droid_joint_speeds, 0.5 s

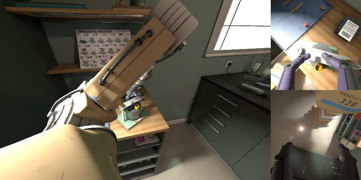R joints 170 19 -118 104 -84 71 68, 256 -204 425, 0 0 -100, 0 100 0, 126, tips 0 -74 146, 0 74 147. L joints 133 -6 128 112 17 31 3, 290 555 193, -18 37 -91, 87 49 2, 31, tips 0 25 145, 0 -23 146. Torso joints 535. Base. Head 61 31. Camera 62 78 568, 42 75 -52, 87 -49 0

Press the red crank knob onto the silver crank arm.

[0.00, 0.00, 0.00, 0.00, 0.00, 0.00, 0.00, 0.00, 0.000, 0.000, 0.000, 0.000, 0.000, 0.000, 0.04, 0.90, -0.44, -0.26, 0.21, -0.11, -0.43, 0.74, 0.000, 0.005, 0.004, 0.000, -0.012, 0.003, 0.000, 0.000, 0.000, 0.000, 0.00, 0.00]
